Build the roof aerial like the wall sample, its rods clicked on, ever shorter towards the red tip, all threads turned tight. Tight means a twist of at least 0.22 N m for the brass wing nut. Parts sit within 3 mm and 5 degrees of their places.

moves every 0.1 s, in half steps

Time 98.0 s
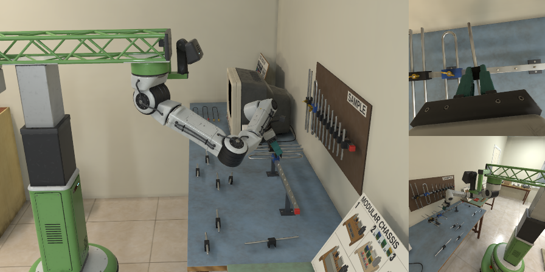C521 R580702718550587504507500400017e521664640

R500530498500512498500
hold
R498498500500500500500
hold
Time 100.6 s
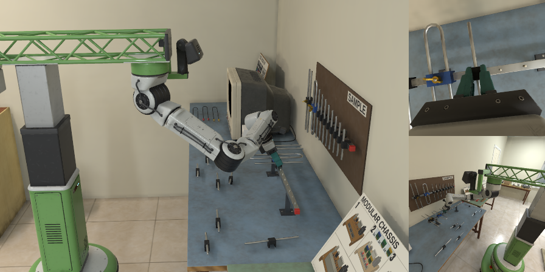C521 R580714718549587501502500400018e518670641

hold
hold
hold
hold
hold
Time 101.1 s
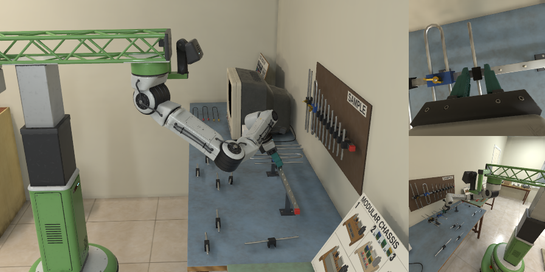C521 R580714718549587501502500400032e518670641

R491468497
R482440491500500500506
R474440458500498500500
R470462424500496500500
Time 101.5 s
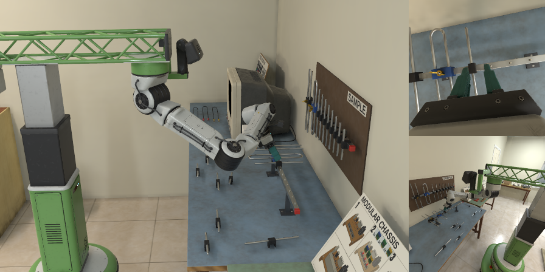C521 R576704712549587502503500400032e518666637

R471486402500496500500
R473506395500496500500
R475518391498496502500
R477522390500496502500
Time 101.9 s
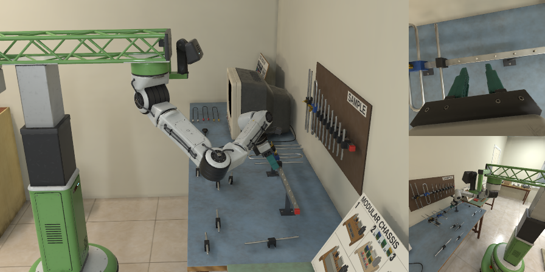C521 R570705690549587503506500400038e505667618

R477524392500496500500
R477524392500496500500
R478524394500496500500
R477522392500496500500
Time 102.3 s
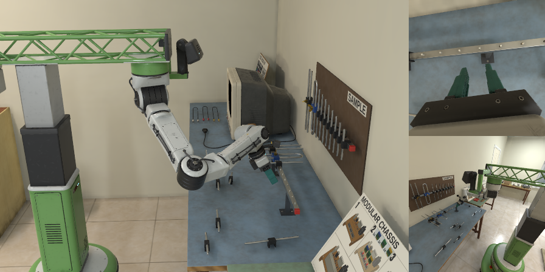C521 R566710670549587504509500400038e485668603

R477522392500496500500
R479522392500496500500e408494461
R479524392500496500500
R477524392500496500500
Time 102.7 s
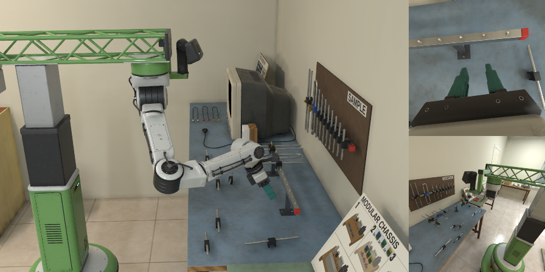C521 R560716644549587506512500401038e465666595

R477522392500496500500
R477522392500496500500
R478524394500496500500
R478524394500496500500
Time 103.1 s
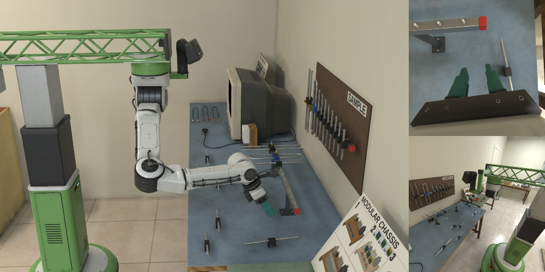C521 R555721622549587508515500401038e450663591

R480524396500496500500
R483526403500496500500
R494530428
R502532455500498500500
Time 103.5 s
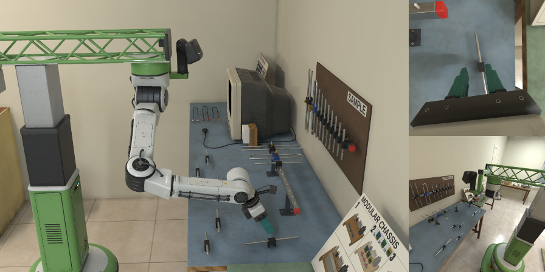C521 R552726605549587509517500402038e443661590

R504522479
hold
hold
hold
hold
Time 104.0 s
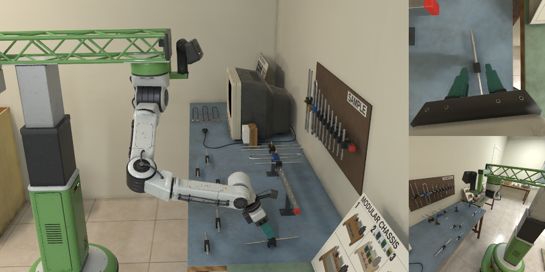C521 R553729602549587509518500402038e443662591

R507520503
R513542506e515530516
R516546507e517532517
R513534504500500498500e512520512
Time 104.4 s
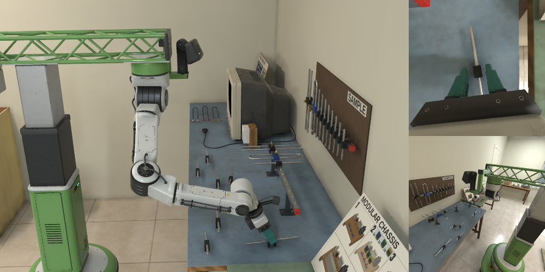C521 R555736603549587509518500402038e446667593

R506520501
hold
hold
R500498500500500500470
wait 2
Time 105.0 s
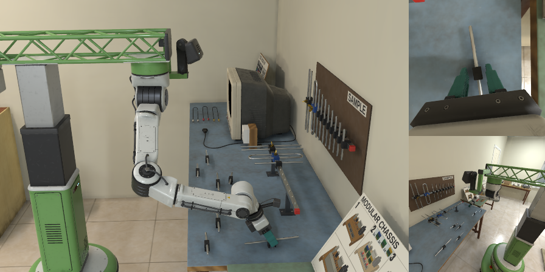C521 R556738603549587509518500402038e447668594

hold
hold
hold
hold
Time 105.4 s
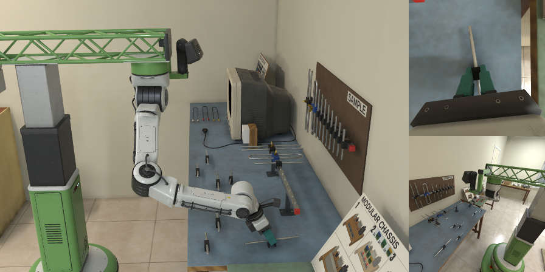C521 R556738603549587509518500402017e447668594

hold
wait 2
R500472500
R500442500
R500414502500502500500
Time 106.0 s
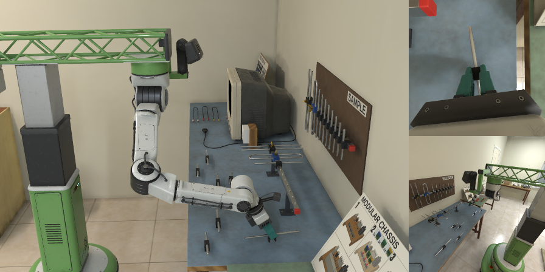C521 R556730603549586509518500402017e446665592

R501400508500504500500
R507394527500504500500
R511404551500504502500
R517428576500504502500
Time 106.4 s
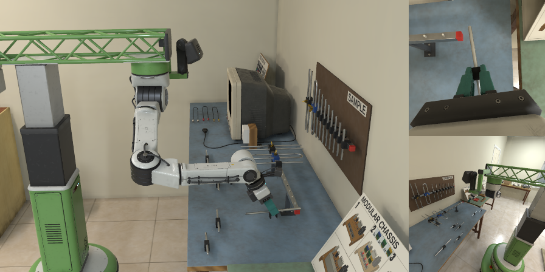C521 R558709611549587507515500401017e448654587

R520450594500504500500e548488498
R523472608500504500500
R525484611500504500500
R526492611500504500500
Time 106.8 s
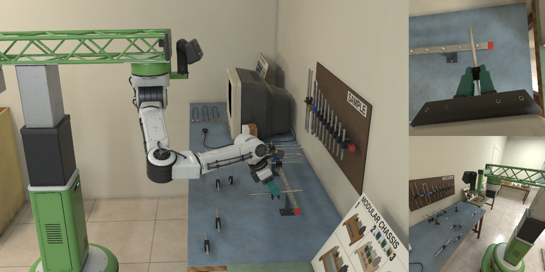C521 R563704633549587506512500401017e460653588

R526494611500504500500
R524494612500504500500
R524494614500504500500
R524494614500504498500
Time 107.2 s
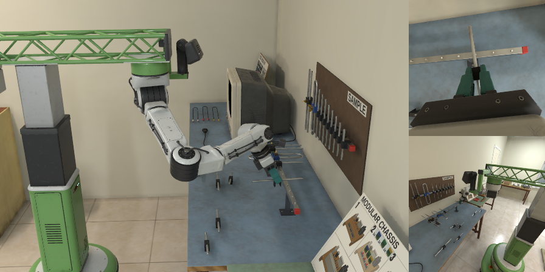C521 R569703657550587504509500400017e479655594

R526494611500504498500
R526494611500504500500
R524494612500504500500
R524494612500504500500
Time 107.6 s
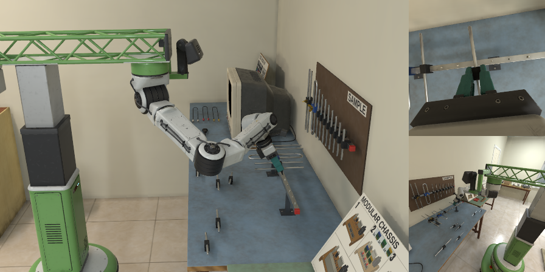C521 R574702681550587503506500400017e500657606

R524494612500504498500
R523500610500504498500
R521508600500504500500
R516520570
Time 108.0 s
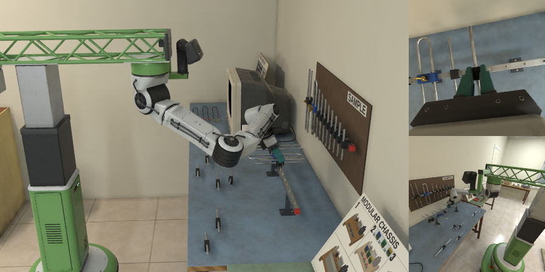C521 R579702702550587501503500400017e516657624

R507532537500502500500
R502524514
hold
hold
hold
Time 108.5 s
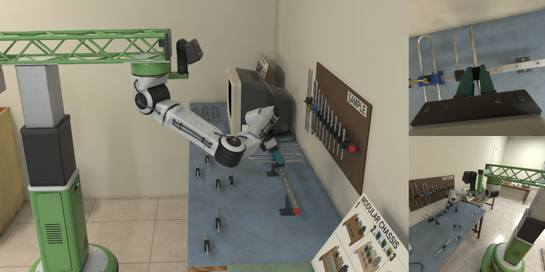C521 R580706706550587501502500400017e518659629

R500510500
R500522498500500502500
R500524498
R500518500
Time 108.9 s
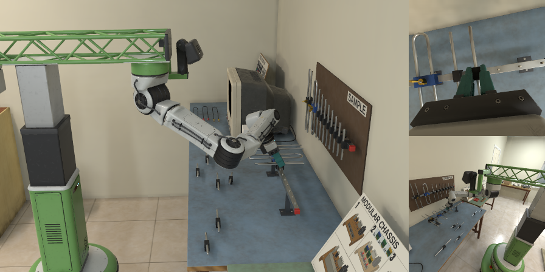C521 R580710705549587501502500400017e517661629

R500514500
R500514500
R500514500
R500514500
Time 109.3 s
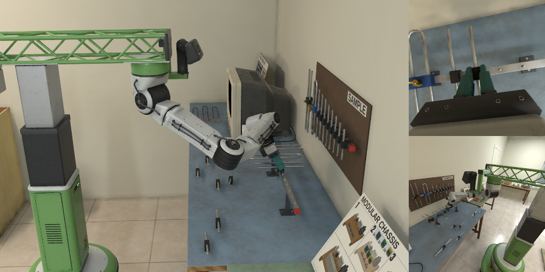C521 R580713705549587501502500400017e517662629

R502516500
R504520499
R504522499
hold
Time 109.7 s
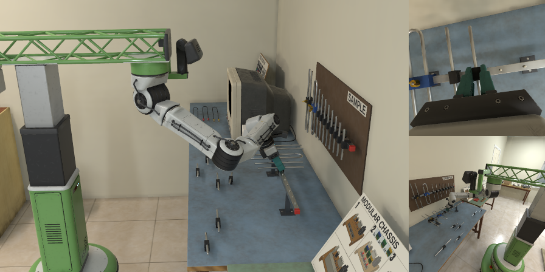C521 R580714705550587501502500400018e516663629

hold
R502506500
R500496500
R500494500
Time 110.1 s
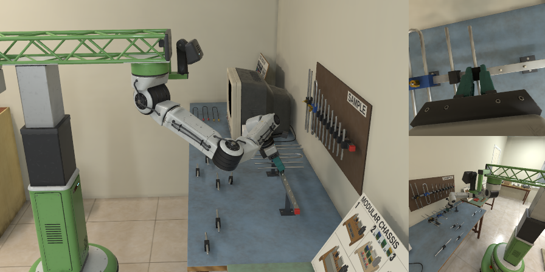C521 R580714705549587501502500400017e516663629

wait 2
R500496500500500500515
hold
R500498500
hold
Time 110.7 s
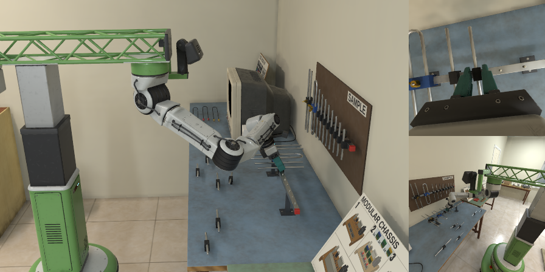C521 R581714705549587501502500400028e517663629

R498500500
hold
hold
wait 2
R485476507500496500500
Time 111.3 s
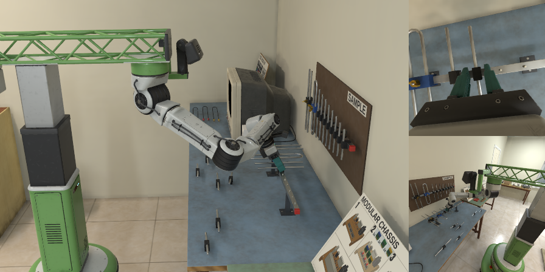C521 R580714705549587501502500400032e517663629

R471454517500492500506
R450456537500480500500
R433474556500470500500
R426488566500464500500
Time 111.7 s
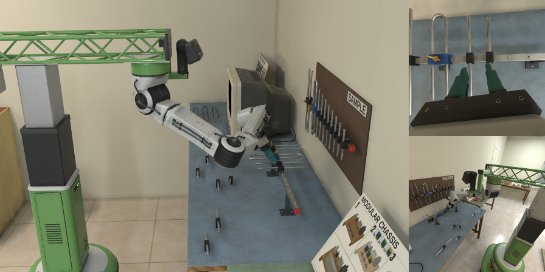C521 R569706715549587509518500402038e518660629

R425494568500462500500
R425498570500462502500
R425500570500462502500
R425502570500464500500
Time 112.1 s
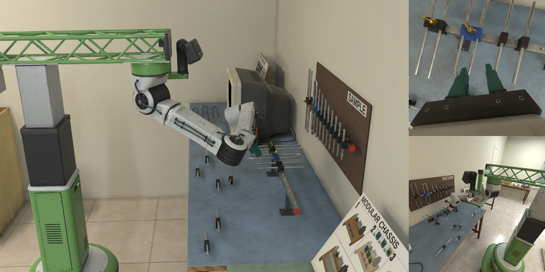C521 R553706729544587522545500411038e520660633

R425502568500464500500
R423500568500462500500
R423498568502462500500
R423500568500464500500
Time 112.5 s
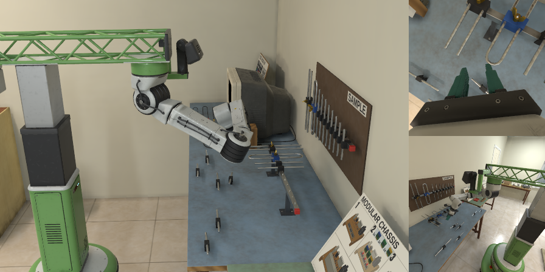C521 R537706744537587533567500426038e524661641

R423502568500464502500
R423500568500462502500
R423500568502462500500
R425502568502462500500
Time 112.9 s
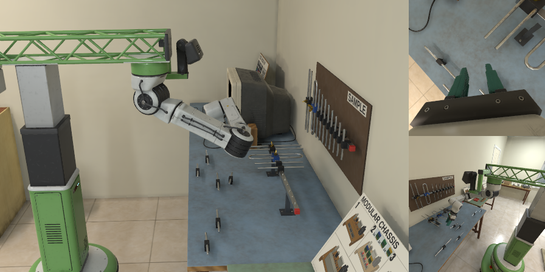C521 R521706759527587542585500447038e528661653

R425504568500464500500
R427512570500464500500
R431520571500462502500
R441536567500462502500
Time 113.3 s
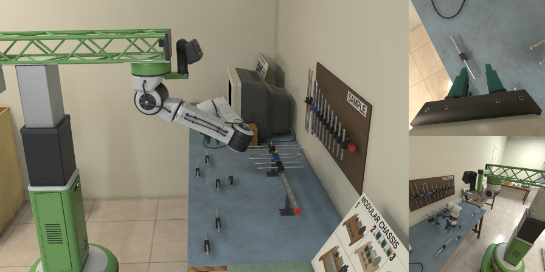C521 R506709774514587547596500472038e530662668

R451550565502464500500
R466564561502464500500
R481572552500464500500
R491566540500470500500
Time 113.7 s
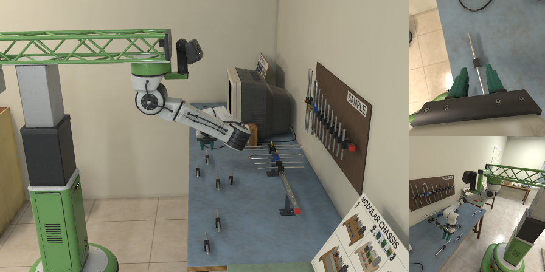C521 R500723787501587549600500498038e528665679

R497552529502478500500
R501528516502488500500
R501510504
hold
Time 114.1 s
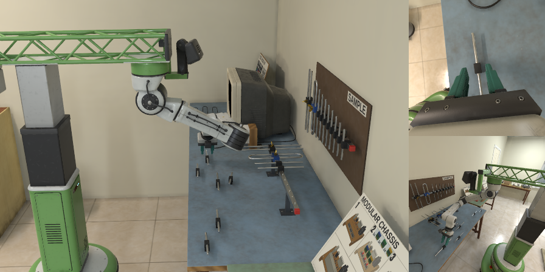C521 R499729790498587550600500506038e527667683

hold
hold
R499522506
R500542512500502500500
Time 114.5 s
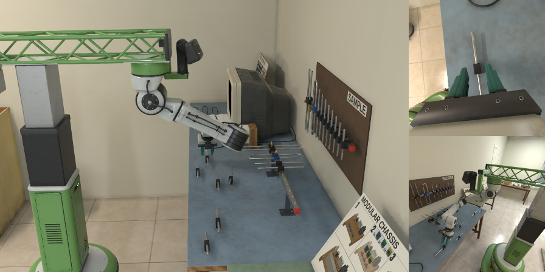C521 R500730790498587550600500505038e526668683

R498544514
R500534512
R499520506
hold
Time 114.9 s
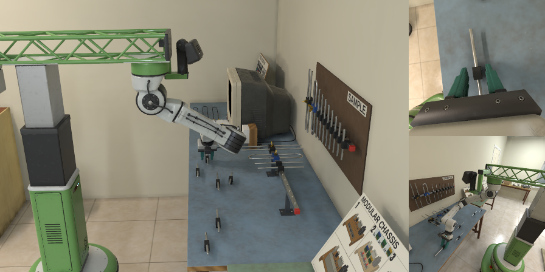C521 R499738792498587550600500505038e524671685

hold
R502500500500500500470
hold
hold
hold
